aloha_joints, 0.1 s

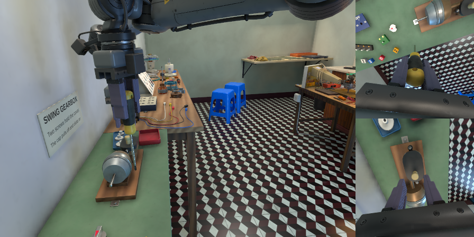R joints 33 5 -78 74 -71 -55 49, 297 44 157, 0 0 -100, -100 -6 0, 38. L joints -26 25 -24 128 67 -101 120, 229 268 271, -1 0 -100, -46 -89 0, 30. Torso joints 729. Base. Camera 120 704 409, 1 -94 -35, -100 1 -4
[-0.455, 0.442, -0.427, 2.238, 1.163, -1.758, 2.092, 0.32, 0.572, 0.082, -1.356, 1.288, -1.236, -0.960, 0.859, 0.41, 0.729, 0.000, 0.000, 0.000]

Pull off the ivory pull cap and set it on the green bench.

[-0.451, 0.440, -0.428, 2.234, 1.163, -1.759, 2.093, 0.00, 0.574, 0.067, -1.360, 1.270, -1.223, -0.959, 0.849, 0.41, 0.729, 0.000, 0.000, 0.000]
